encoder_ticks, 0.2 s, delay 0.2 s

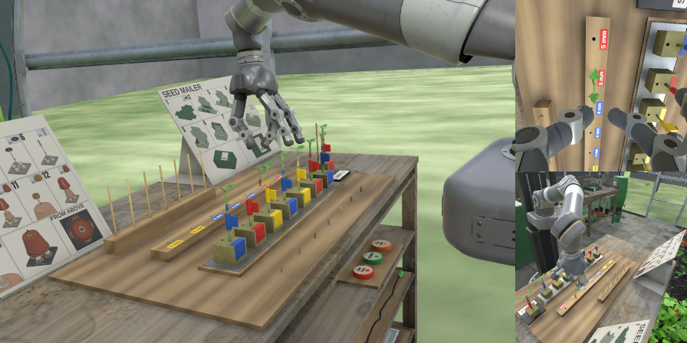R joints -4 66 -57 54 17 109 95, 716 -206 148, -10 11 -99, -98 -18 8, 16, tips 0 -21 176, 30 95 177, 0 18 178, -30 95 176. Torso joints 813. Camera -17 679 381, 62 -74 -26, -78 -62 -8
2004,2796,1395,2662,2241,3290,3126,16,0,-21,176,30,95,177,0,18,178,-30,95,176,813

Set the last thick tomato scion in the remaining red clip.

2016,2828,1407,2659,2290,3237,3142,16,0,-20,176,30,95,176,0,18,178,-30,95,176,813
